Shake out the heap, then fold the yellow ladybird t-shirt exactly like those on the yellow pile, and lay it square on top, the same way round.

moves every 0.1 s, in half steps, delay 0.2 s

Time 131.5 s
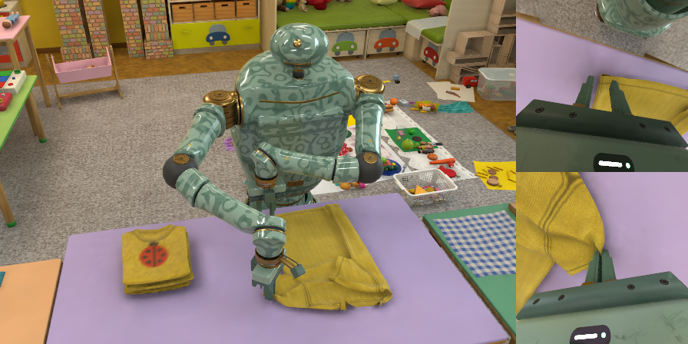C534 R508736462500600500458500409003e452668506 L509734541500600499597500523030e580685534

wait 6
L500504500
L500506500
L500508500
L500508500
hold
L500506502
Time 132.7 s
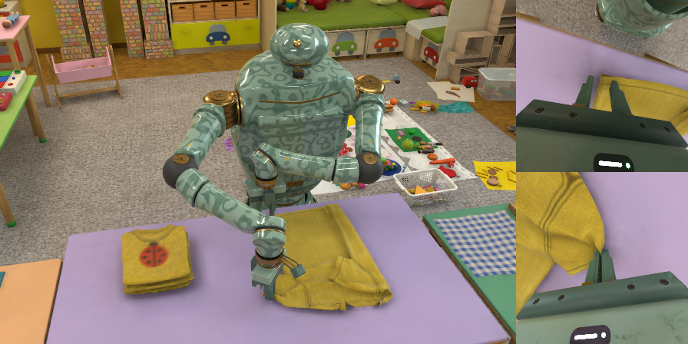C534 R508736462500600500458500409003e453668506 L508735541500600499597500523030e580686535

L500506502
L500506500
L500506500
L500508500
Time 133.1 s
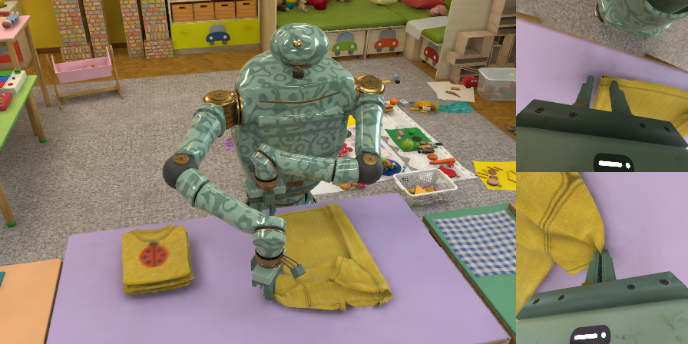C534 R508737462500600500458500409003e453668506 L508736541500600499597500523030e580687535

hold
L500506500
L500508500
hold
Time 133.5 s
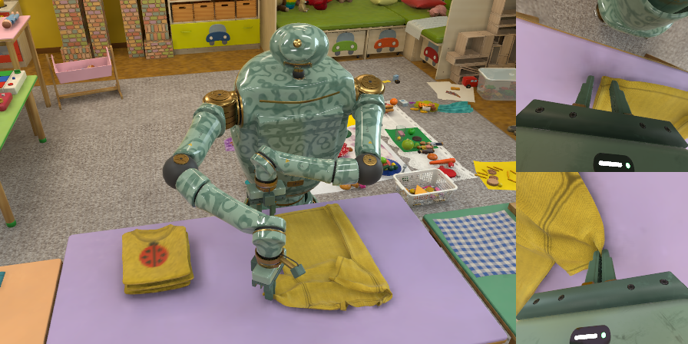C534 R508736462500600500458500409003e453668506 L509737541500600499597500523030e581687535

R500502500 L500502500
hold
hold
hold
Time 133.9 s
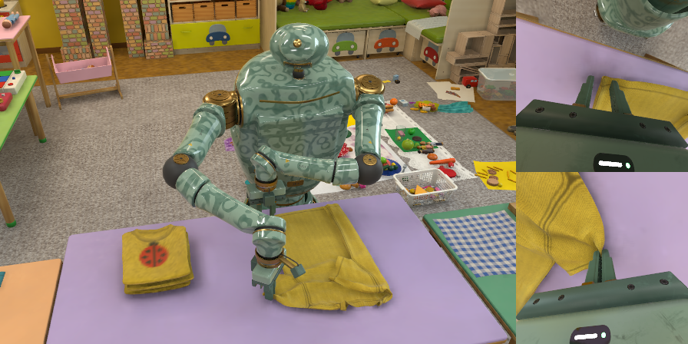C534 R508736462500600500458500409003e453668506 L509737541500600499597500523030e580687535

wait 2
L502502502
L507504504
L511504504
L514504503
L510504502
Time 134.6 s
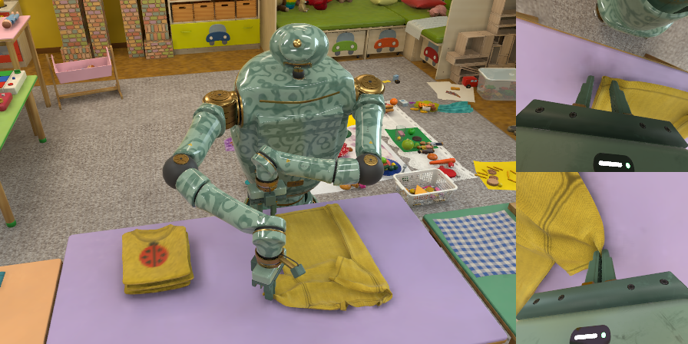C534 R508736462500600500458500409003e453668506 L510737541500600499597500523030e582687535

hold
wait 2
L502504500500500500470
hold
hold
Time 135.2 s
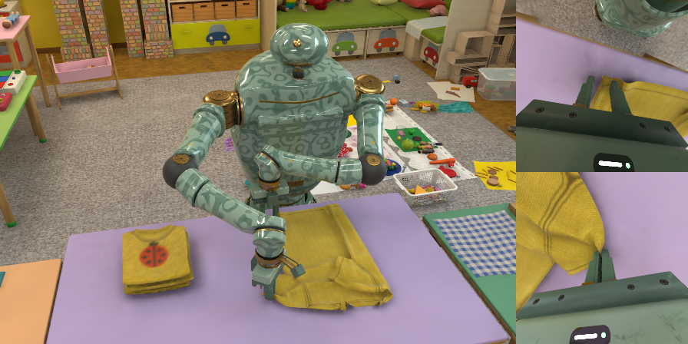C534 R508736462500600500458500409003e453668506 L511737541500600499597500523030e583687535

hold
hold
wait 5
R504492503502506500500 L500502502
R507482504502512502500 L502498502500500502500
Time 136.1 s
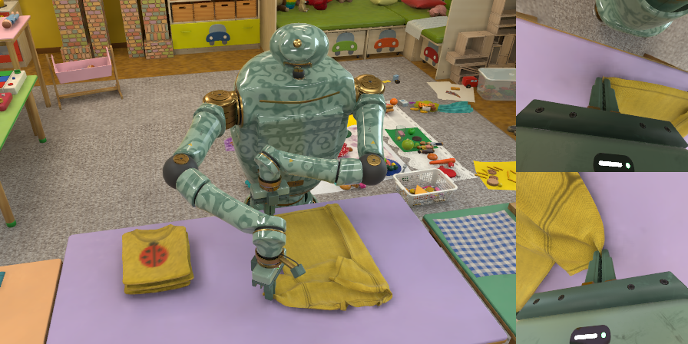C534 R508736462500600500458500409003e453668506 L511737541500600499597500523002e583687535

R513472505504518503500 L505492503499500504500
R517464506504524503500 L508488502499500504500
R523460505504528503500 L510486502499500504500
R525458507505528503500 L509486504499500504500
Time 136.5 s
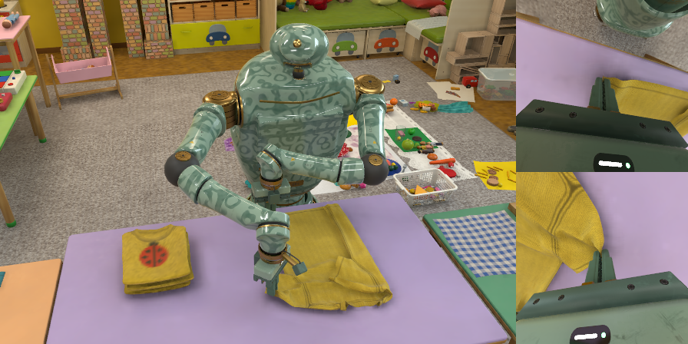C534 R511731463499600502446501416003e455664505 L512735542498600499597502523002e585687534

R529460508505528505500 L511486504499500504500
R531460508505528505500 L512488502499502504500
R533462509505530503500 L514488503499502504500
R535466509505530503500 L516488503499500504500
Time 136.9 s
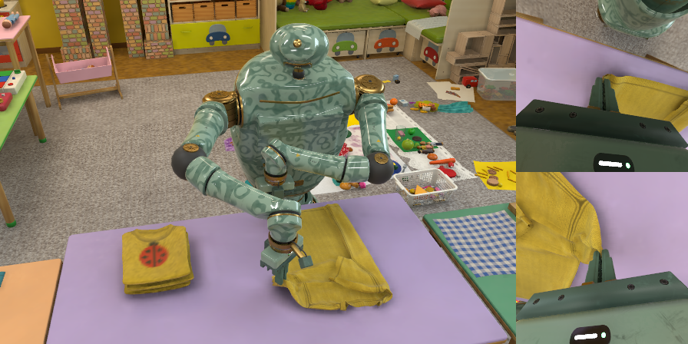C534 R517722464497600505430502428003e461658504 L515732542495600499597505523002e589685533

R536470512505530503500 L515490505499500504500
R539470510505530505500 L515492505499500504500
R539474510503530505500 L515492505499500504500
R541478510504528503500 L518492504499500504500
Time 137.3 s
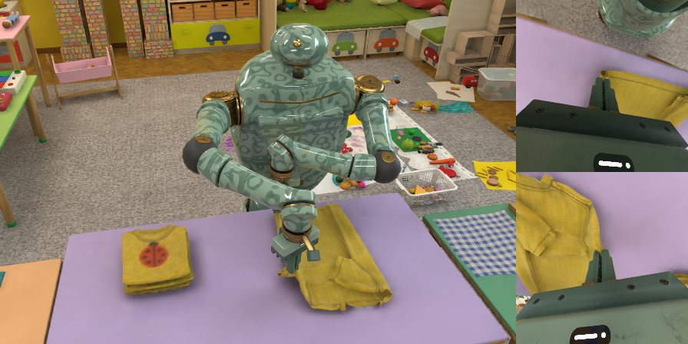C534 R525715466496599510416502446003e469653503 L518729543492600498597508522002e593684533

R540484512505528503500 L516494503499500506500
R543486511505530503500 L518496504
R545488511504530503500 L519498506499500504500
R545492511504528503500 L517498506499500504500
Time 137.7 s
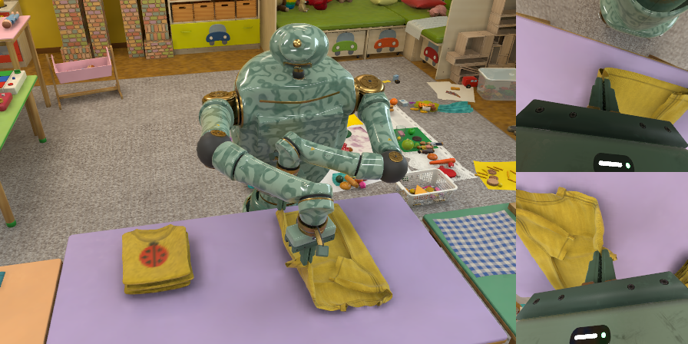C534 R534710468496599515406501465003e479650503 L522727544488599497597512522002e598684533

R544498513500528502500 L517500506498500508500
R544502513496530501500 L517502506498500512500e536522514
R543506511494530501500e524502503 L519502506495500513500
R543510511496530501500 L520504504495500513500
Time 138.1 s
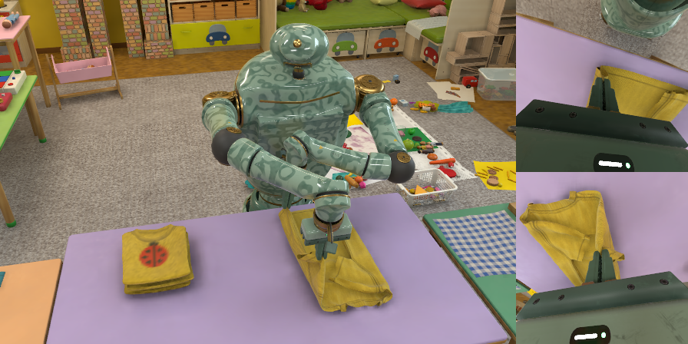C534 R543709470497599515401500486003e487648505 L525727545483598496596518522002e605687535

R541516510496528501500 L518506504497500514500
R541518510494528501500 L516508503497500514500
R540520512494528501500 L517508506495500513500
R538524512494530501500 L517510506495500513500
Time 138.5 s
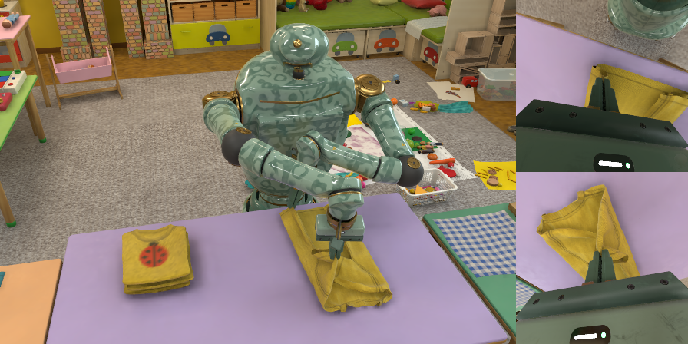C534 R551711472499599513400498505003e491650505 L529727545474596494594527522002e612692539

R539528510494530501500 L516512503497500514500
R537532510494530501500 L514512503497500514500
R533534509494530501500 L514512503497500514500
R531536508494530501500 L513514505497500514500
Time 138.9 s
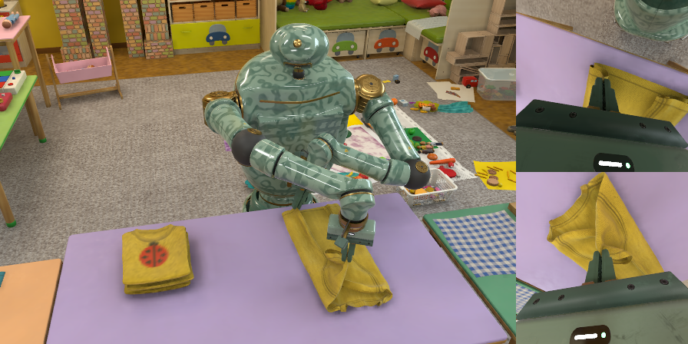C534 R559716474500600508404498526003e497651507 L532729546464593492591537521002e620699545

R529536508494528501500 L511514504497500514500
R527538508494528501500 L510514502495500513500e529532547
R523538507494528501500 L510514502495500513500e525530546
R519536506496524501500e519522506 L509514504498500512500
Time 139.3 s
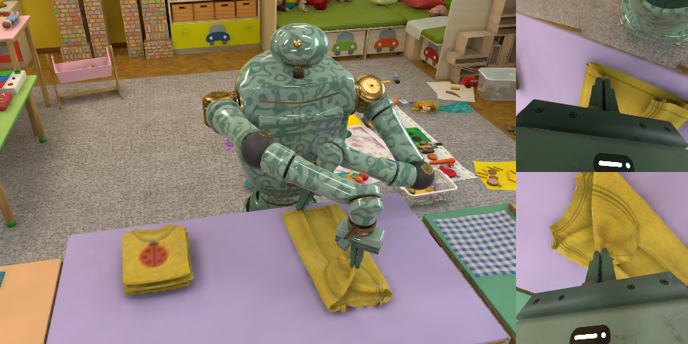C534 R566724476501600504411499546003e503654509 L535731547455589490587546520002e627706554

R514530503496520501500 L507512504498500510500
R510522502496516499500 L504510501498500508500
R505512503498510500500
hold
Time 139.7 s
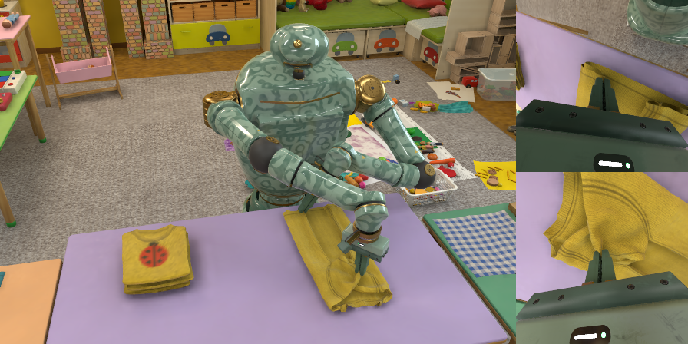C534 R570731477500600500421500561003e508659510 L536733547448585488583553519002e632711563

hold
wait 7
R498504500 L502502502
R496506499 L504502503
R496506499 L504502501
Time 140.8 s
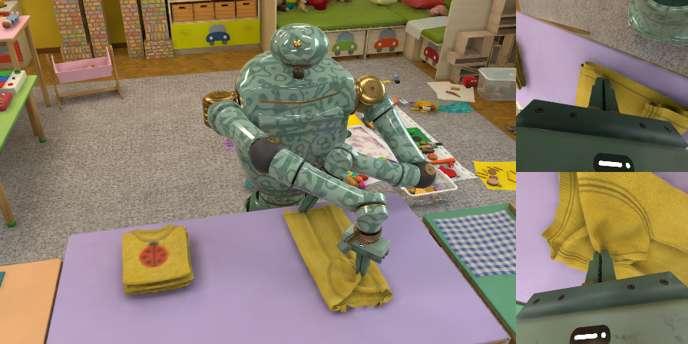C534 R570732477500600500422500563003e509660511 L536734547447584488582554518002e633712565

R498506502 L504502501
hold
hold
hold
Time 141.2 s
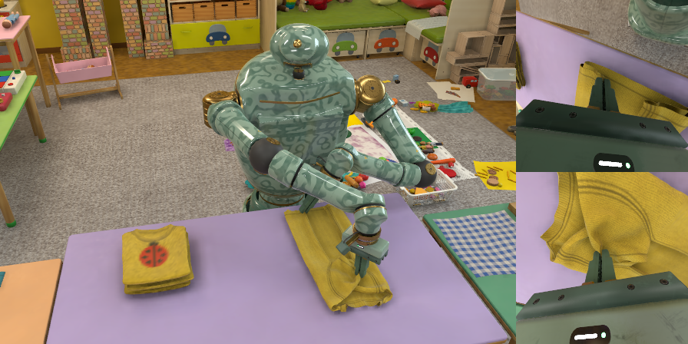C534 R570733477500600500422500563003e508660510 L537734547447584488582554519002e634712566

R502502498500500500521 L504500503500500500516
R505502495 L507496504
R508500493 L512496502
R509496494 L518496504
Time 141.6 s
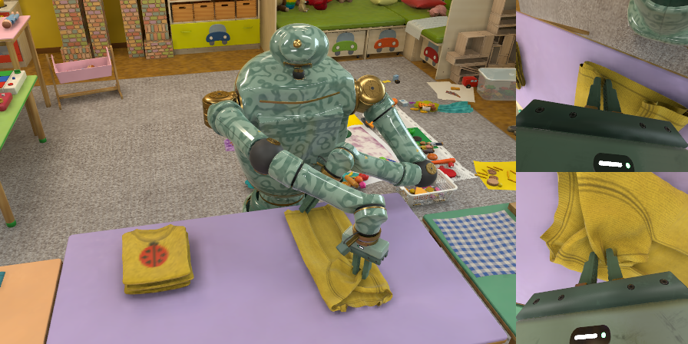C534 R570733476500600500422500563024e509661511 L538733548447584488582554519018e635711566

R509486496 L522486504
R507480495 L520478504
R505484497 L512486502
hold
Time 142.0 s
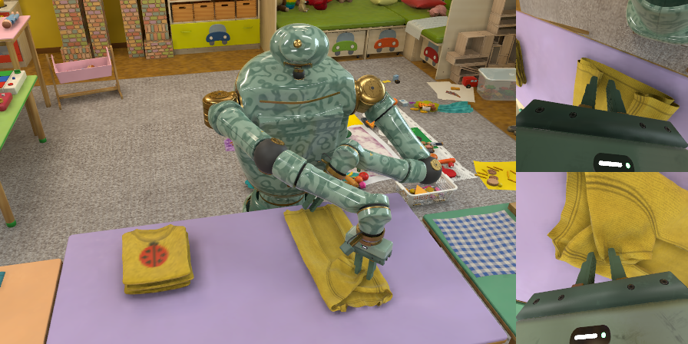C534 R572731475500600500422500563024e511661512 L542730548447584488582554519018e638709567

hold
hold
hold
R490492500500492500512 L507496497503496495518
R478480497500484500500 L514490491505492487500
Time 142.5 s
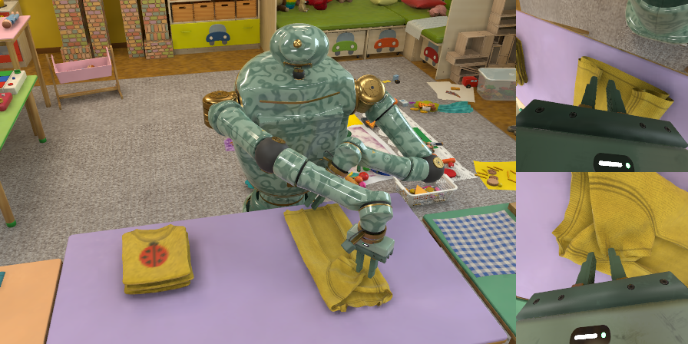C534 R572729475500600500422500563024e512660512 L543729548447584488582554519018e639708567

R466466497500474500500 L520484484508490479500
R459458500500466500500 L523482478514486474500
R454458503500462500500 L526482481514484470500
R452466506500464500500 L523486486514484472500
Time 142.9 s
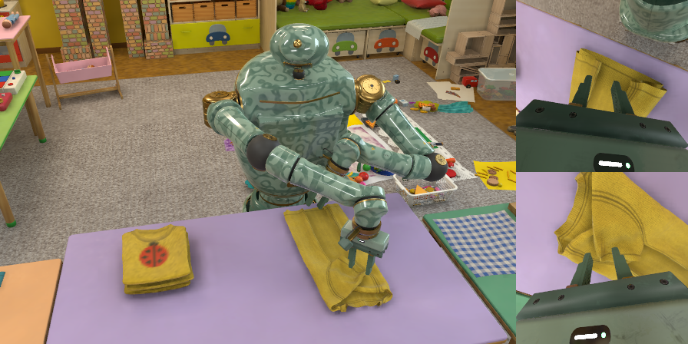C534 R566722474500600500412500548036e503655508 L547726545460591490587541528036e638698557

R451476508500464500500 L522490490511484476500
R450484512500464500500 L519494496508482481500
R448488516502464502500 L516496501507480487500
R443490521502462502500 L514496503506478489500
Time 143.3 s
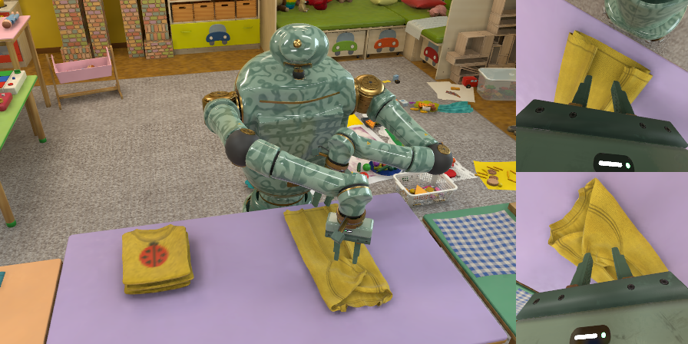C534 R556716476501600499403501523036e490650505 L552723543478597494588523542036e635686547

R439492526502462500500 L516496501506478491500
R437492530500464500500 L514496501504478491500e498472491
R437492536500464500500 L514498501504478491500e496472491
R439494540502464500500 L514498503506478491500
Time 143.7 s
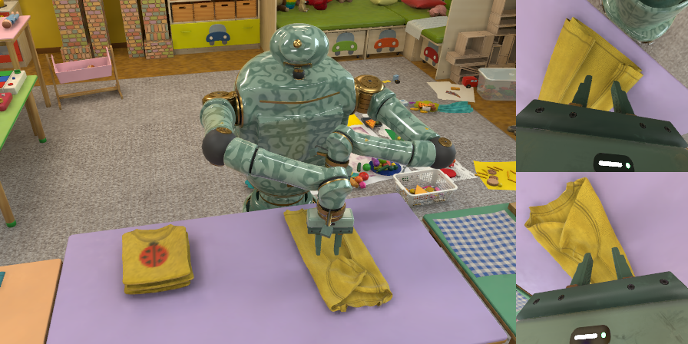C534 R543714481500600499400500495036e475648504 L555722543486599495581514557036e635680545

R442498541502464500500 L514500503506478491500
R448498542502462502500 L512500502504478491500
R456498546502462502500 L511500504504480491500
R462498547502464500500 L511500504506478491500
